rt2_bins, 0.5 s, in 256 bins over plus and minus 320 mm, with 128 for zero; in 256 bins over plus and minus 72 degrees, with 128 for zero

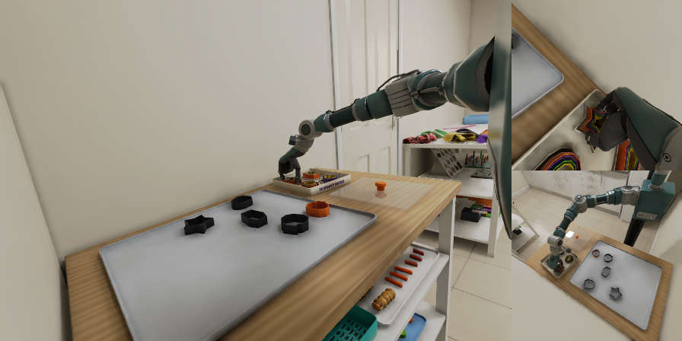R 665 -479 888, -1 -1 -100, 100 -1 -1, 28, tips 15 17 124, 15 75 125, 6 45 63, -10 43 56, -22 42 51. Base. Camera 128 314 1147, 65 -73 -21, -75 -65 -12

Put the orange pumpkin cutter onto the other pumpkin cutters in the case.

0 128 128 133 128 128 128 124 128 123 128 128 134 128 128 128 132 128 127 130 128 127 130 128 128 128
